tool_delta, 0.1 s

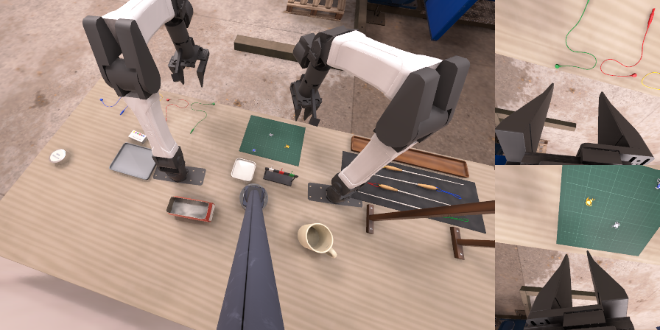R 199 509 385, -2 100 7, -99 -1 -12, 30. L -218 489 536, 3 100 7, -98 1 20, 75. Camera 619, 0 93 36, 100 0 0

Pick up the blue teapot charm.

R513561508498499493500
